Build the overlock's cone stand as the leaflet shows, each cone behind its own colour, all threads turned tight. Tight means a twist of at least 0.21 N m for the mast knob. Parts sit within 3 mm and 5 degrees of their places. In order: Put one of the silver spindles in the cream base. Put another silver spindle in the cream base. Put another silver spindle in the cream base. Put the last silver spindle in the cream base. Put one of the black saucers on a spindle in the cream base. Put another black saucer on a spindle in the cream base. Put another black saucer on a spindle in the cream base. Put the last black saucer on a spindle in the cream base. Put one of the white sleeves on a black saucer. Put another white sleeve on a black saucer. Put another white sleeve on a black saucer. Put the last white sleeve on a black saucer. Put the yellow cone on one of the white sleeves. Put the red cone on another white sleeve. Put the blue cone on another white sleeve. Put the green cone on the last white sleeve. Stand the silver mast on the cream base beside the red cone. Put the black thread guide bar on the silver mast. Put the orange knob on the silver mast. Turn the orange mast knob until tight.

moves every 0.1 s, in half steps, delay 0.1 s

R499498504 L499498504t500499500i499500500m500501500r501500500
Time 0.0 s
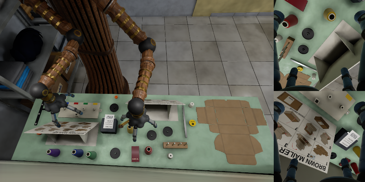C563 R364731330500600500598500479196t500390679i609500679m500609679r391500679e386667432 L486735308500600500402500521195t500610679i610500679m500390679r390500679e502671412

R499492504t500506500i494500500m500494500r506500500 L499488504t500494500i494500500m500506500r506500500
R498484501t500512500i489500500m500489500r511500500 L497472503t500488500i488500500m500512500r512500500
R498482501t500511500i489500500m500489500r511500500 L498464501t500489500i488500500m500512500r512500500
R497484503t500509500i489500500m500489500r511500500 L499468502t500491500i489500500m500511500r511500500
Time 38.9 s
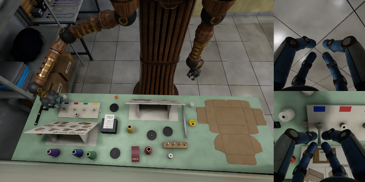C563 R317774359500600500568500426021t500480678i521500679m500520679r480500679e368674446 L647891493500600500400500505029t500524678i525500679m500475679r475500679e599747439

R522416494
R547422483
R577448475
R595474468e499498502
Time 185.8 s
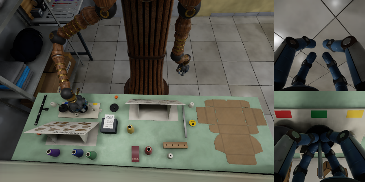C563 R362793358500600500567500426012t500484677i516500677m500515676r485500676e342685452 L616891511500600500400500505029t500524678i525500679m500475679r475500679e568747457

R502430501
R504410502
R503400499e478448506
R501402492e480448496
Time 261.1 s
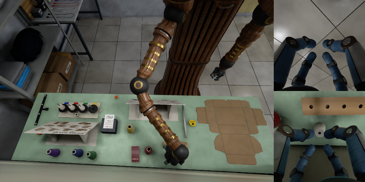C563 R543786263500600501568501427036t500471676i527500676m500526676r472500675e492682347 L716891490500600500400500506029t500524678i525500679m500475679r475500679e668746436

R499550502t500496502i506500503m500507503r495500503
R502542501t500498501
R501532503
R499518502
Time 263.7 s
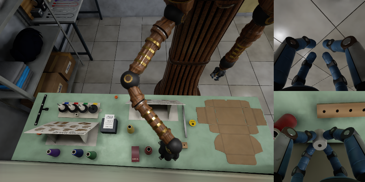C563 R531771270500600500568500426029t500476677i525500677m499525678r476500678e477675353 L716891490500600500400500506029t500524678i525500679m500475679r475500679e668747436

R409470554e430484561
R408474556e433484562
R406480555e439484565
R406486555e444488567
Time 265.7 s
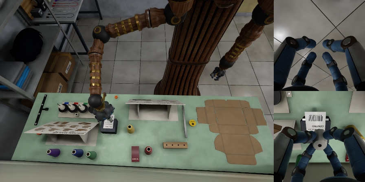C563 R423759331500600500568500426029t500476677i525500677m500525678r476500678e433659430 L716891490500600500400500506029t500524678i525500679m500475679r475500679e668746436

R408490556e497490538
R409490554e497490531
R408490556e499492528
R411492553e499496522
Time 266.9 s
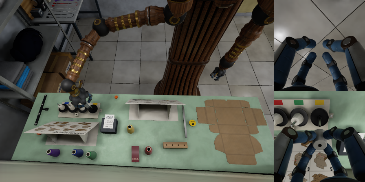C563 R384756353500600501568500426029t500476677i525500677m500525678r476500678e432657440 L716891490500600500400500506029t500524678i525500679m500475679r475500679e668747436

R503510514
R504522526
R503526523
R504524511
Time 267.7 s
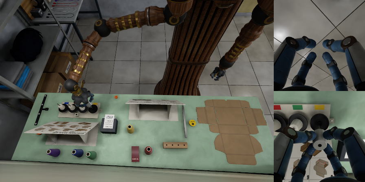C563 R385763357500600501568500426029t500476677i525500677m500525678r476500678e433661443 L716891490500600500400500506029t500524678i525500679m500475679r475500679e667747436

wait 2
R502508501
R502520501
R502532501e503512488
R502540501
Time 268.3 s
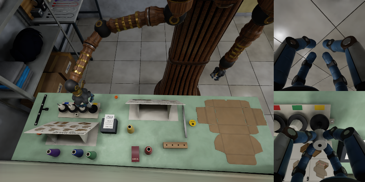C563 R384766357500600501567500426029t500476677i525500677m500525678r476500678e433662442 L716891490500600500400500506029t500524678i525500679m500475679r475500679e668747436

R502550501
R503558503
R502556501
R502548501
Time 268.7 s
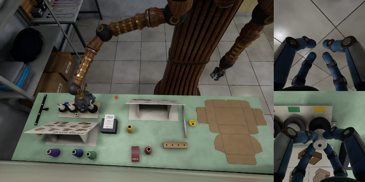C563 R384778357501600501568500426029t500476677i525500677m500525678r476500678e435670438 L716891490500600500400500506029t500524678i525500679m500475679r475500679e668747436

R504536502
R501524503m500467479r532500479
R502510501
R502500501
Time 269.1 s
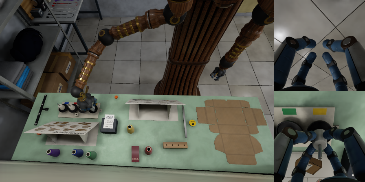C563 R384786357500600501568500426029t500476677i525500677m500525678r476500678e437674436 L716891490500600500400500506029t500524678i525500679m500475679r475500679e668747436

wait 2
Rt500516491i476499486m501475485r525501485
Rt500506497i491500496m500491496r509500496
Rt500499500i501500500m500501500r499500500
Rt500499500i501500500m500501500r499500500
Rt500498500i501500500m500501500r499500500
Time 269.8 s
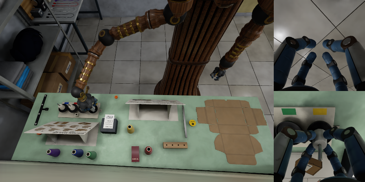C563 R384786357500600501568500426034t500474678i527500678m499527678r474500678e437674436 L716891490500600500400500506029t500524678i525500679m500475679r475500679e668747436

Rt500498500i502500500m500502500r498500500
Rt500494500i506500500m500506500r493500500
Rt500490500i511500500m500511500r487500500
Ri509500500m501509500r490500500
Rt500494501i505500501
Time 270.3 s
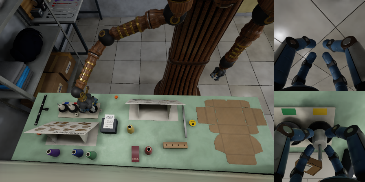C563 R384786357500600501568500426049t500466678i534500678m499534678r466500678e437674436 L716891490500600500400500506029t500524678i525500679m500475679r475500679e668747436

R504494502e496492498
R501474503
R502448501
R507422499m500500501
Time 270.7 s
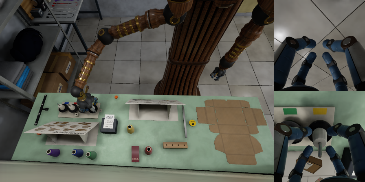C563 R384783357500600501567501426056t500462679i537500679m500538678r462500678e436672437 L716891490500600500400500506029t500524678i525500679m500475679r475500679e668747436

R513406495500502500500e486448522
R535410485500506500500e488450519
R559424471501508498500e492462509
R579450460501510498500e495478498
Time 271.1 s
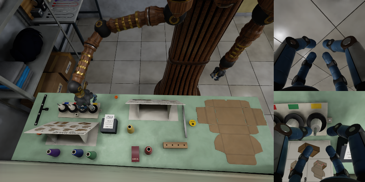C563 R392762353499600500565501424056t500462679i537500679m500538679r462500678e433660443 L716891490500600500400500506029t500524678i525500679m500475679r475500679e668746436

R588470453501512498500e497490488
R596484450499512497500e497496481
R597486449499512497500
R598488451501512498500
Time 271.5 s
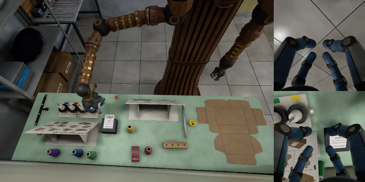C563 R412758342499600500557501418056t500462679i537500679m500538679r462500678e432658440 L716891490500600500400500506029t500524678i525500679m500475679r475500679e668747436

R597488453501512498500
R595488452500512500500e501504463
R595488452500512500500e501502457
R595490452499512497500e503506453
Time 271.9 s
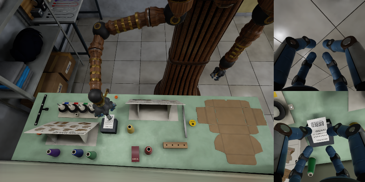C563 R430756333499600501550501413056t500462679i537500679m500538679r462500678e432659434 L716891490500600500400500506029t500524678i525500679m500475679r475500679e668747436

R595490452499512497500e505510454
R594488454500512500500e507510444
R594486454500512500500e508506442
R590488454499512497500
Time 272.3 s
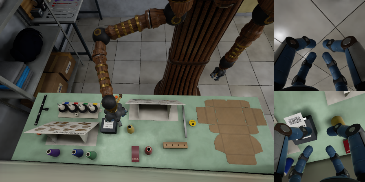C563 R453753321499600501540501408056t500462679i537500679m500538679r462500678e434660420 L716891490500600500400500506029t500524678i525500679m500475679r475500679e668747436

R581490459499510497500
R561492470500508500500
R541494481
R521494492
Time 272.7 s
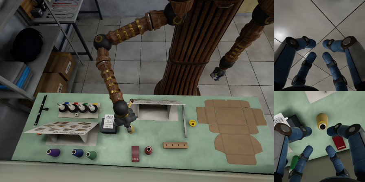C563 R467752313500600501534501406056t500462679i537500679m500538679r462500678e436663410 L716891490500600500400500506029t500524678i525500679m500475679r475500679e668747436

R508496501
hold
hold
R502522501500502500500t500499500i501500500m500501500r499500501
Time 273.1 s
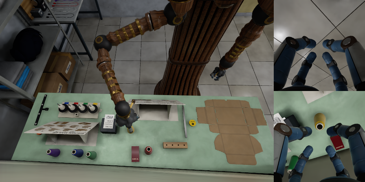C563 R468752313500600501534501406056t500462679i537500679m500538679r462500678e436663410 L716891490500600500400500506029t500524678i525500679m500475679r475500679e668747436

R503548499e508520492
R503570499
R501580498i501500500
R502574501
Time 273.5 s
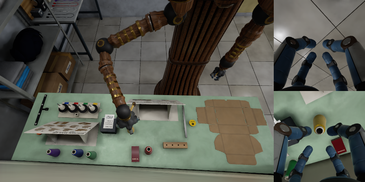C563 R468767312500600501534501406058t500461679i538500679m500539679r461500679e439670408 L716891490500600500400500506029t500524678i525500679m500475679r475500679e668747436

R502560501
R504552502e511524496
R501548503e509520495
R502542501e510520498
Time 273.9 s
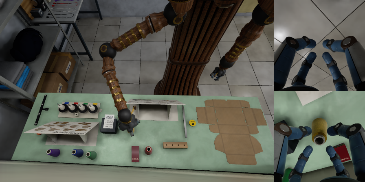C563 R468778312500600501534501406058t500461679i539500679m500539679r461500679e441675407 L716891490500600500400500506029t500524678i525500679m500475679r475500679e668747436

R502534501
R502516501
hold
hold
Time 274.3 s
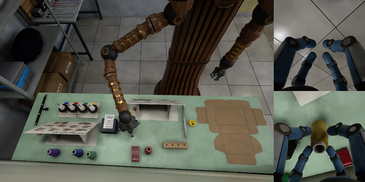C563 R468784312500600501534501406058t500461679i539500679m500539679r461500679e443679407 L716891490500600500400500506029t500524678i525500679m500475679r475500679e668746436

hold
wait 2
Rt500506500i494500500m500493500r507500500
Rt500512500i489500500m500488500r512500500
Rt500507500i494500500m500494499r506500499
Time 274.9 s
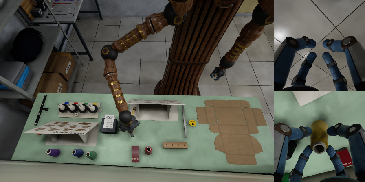C563 R468784312500600501534501406053t500464679i537500679m500536679r464500680e443679407 L716891490500600500400500506029t500524678i525500679m500475679r475500679e668746436

Rt500507497i489500496m500489495r512500495
Rt500515492i478500489m500478488r523500488
Rt500523487i467500481m500467481r533500481
R501484503t500523487i467500480m499467481r533500480
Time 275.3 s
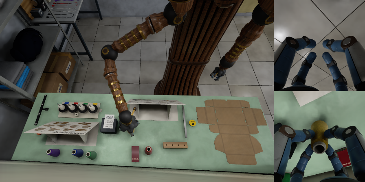C563 R468784312500600501534501406036t500472677i528500677m501527677r473500677e443679407 L716891490500600500400500506029t500524678i525500679m500475679r475500679e668746436

R501462503r532500481
R499434502t500522488i468501481
R497410503500498500500e478452510
R478406515500496500500e474444519
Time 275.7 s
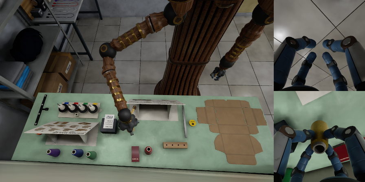C563 R467771313500600500534500406035t500472677i528499677m501527677r473500677e440672409 L716891490500600500400500506029t500524678i525500679m500475679r475500679e668747436

R453418527500494500500e474450539
R432438540501490498500e478460551
R418460547501488498500e480464555
R410472550500488500500
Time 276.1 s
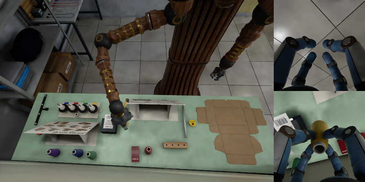C563 R453758320500600500541500409035t500472677i528500677m501527677r474500677e434663420 L716891490500600500400500506029t500524678i525500679m500475679r475500679e668747436

R410476552500488500500
R410476550502488501500
R412474551502488501500e492472549
R410474550500488500500e493470547
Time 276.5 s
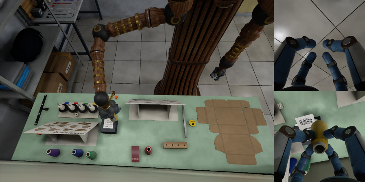C563 R433753331500600501549500413035t500472677i528500677m501527677r474500677e432657432 L716891490500600500400500506029t500524678i525500679m500475679r475500679e668747436

R409474552500488500500e495476546
R410474552501488503500e498480540
R412474551501488503500e498480534
R412474551500488500500e499480532
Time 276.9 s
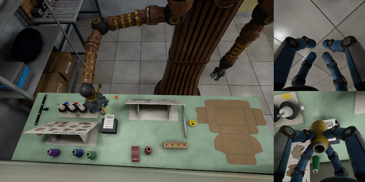C563 R412748342500600501557501418035t500472677i528500677m501527677r474500677e431652441 L716891490500600500400500506029t500524678i525500679m500475679r475500679e668746436

R410474552500488500500e500482530
R413476549499488502500i468502481r531499481e499486522
R418478547501490503500e500488515
R432480540501492503500e500488511
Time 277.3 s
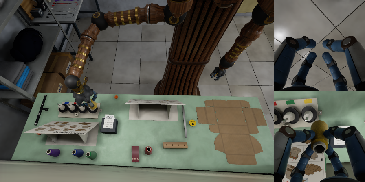C563 R392743353500600501565500424035t500473677i528500677m501527677r473500677e431649446 L716891490500600500400500506029t500524678i525500679m500475679r475500679e668747436

R453484527499494502500e499492506
R473488517499496502500
hold
hold
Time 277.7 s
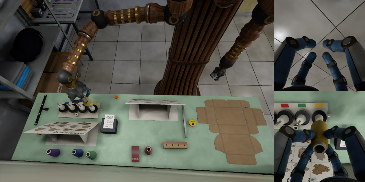C563 R385741357500600500567500426035t500473677i528500677m501527677r473500677e431648448 L716891490500600500400500506029t500524678i525500679m500475679r475500679e668747436

hold
hold
hold
R502520501
R502544501
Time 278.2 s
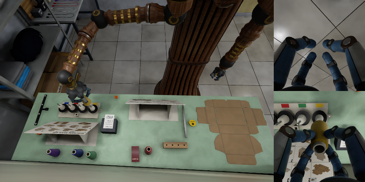C563 R385741357500600500567501426035t500473677i528500677m501527677r473500677e431648448 L716891490500600500400500506029t500524678i525500679m500475679r475500679e668747436

R503570499
R501584498500500500500e506544481
R503588499e506544476
R502580501m498468481r532498481e509546480
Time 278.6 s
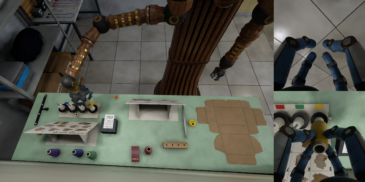C563 R385759357500600501567500426035t500473677i528500677m501527677r473500677e432659443 L716891490500600500400500506029t500524678i525500679m500475679r475500679e667747436

R504564502e510542487
R504546502e507528490
R503532503
R501524503
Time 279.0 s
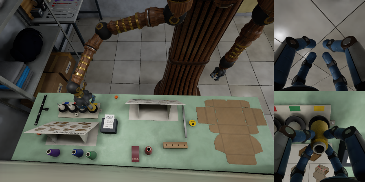C563 R385772357500600501567500426035t500472677i528500677m500527677r473499677e434665441 L716891490500600500400500506029t500524678i525500679m500475679r475500679e668747436

R502514501
hold
hold
Rt500517492i475501487m499476487r525499487
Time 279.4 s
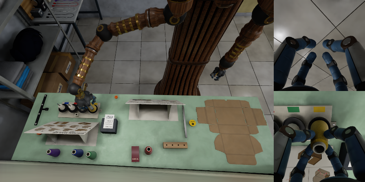C563 R385775357500600501567501426035t500472678i528500677m500527677r473499677e434667440 L716891490500600500400500506029t500524678i525500679m500475679r475500679e668747436

Rt500506497i491500496m500491496r509500496
Rt500499500i501500500m500501500r499500500
Rt500499500i501500500m500501500
Rt500498500i501500500m500501500r499500500
Rt500498500i502500500m500502500r498500500
Rt500494500i506500500m500506500r493500500
Rt500492500i509500500m500509500r490500500
Rt500494501i508500501m500508501r492501501
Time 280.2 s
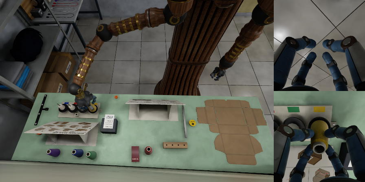C563 R385775357500600501567500426043t500468678i532500678m500531678r469499678e434667440 L716891490500600500400500506029t500524678i525500679m500475679r475500679e667747436

Ri504500501
R504492502t500499501
R504472502
R502448501
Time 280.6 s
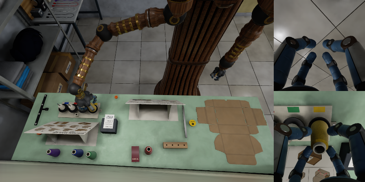C563 R385774357500600501567501426057t500462679i539500679m500538678r462500679e434666441 L716891490500600500400500506029t500524678i525500679m500475679r475500679e667747436

R505424498e490458513
R517410490e488446512
R541420472
R565442456
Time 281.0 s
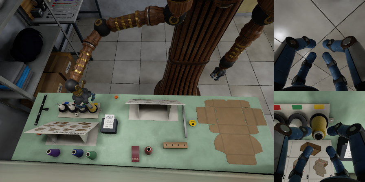C563 R387758355499600500567501426057t500462679i538500679m500538678r461500679e432656444 L716891490500600500400500506029t500524678i525500679m500475679r475500679e668747436

R581470444
R586490439e498498469
R588498438e498500460
R588496438e500504456
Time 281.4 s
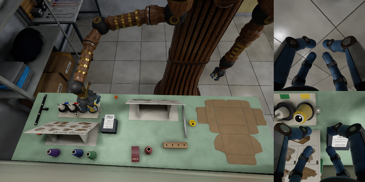C563 R402752344499600501567501426057t500462679i538500679m500538678r461500679e432655440 L716891490500600500400500506029t500524678i525500679m500475679r475500679e668747436

R590498439e501508452
R590498439e503508453
R589498441e504506447
R587496440
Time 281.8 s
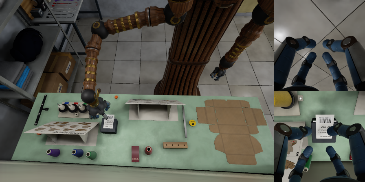C563 R422752330499600501567501426057t500462679i538500679m500538678r461500679e432655430 L716891490500600500400500506029t500524678i525500679m500475679r475500679e668747436

R587496440
R589498441
R587496440e513506436
R589496441e515502430
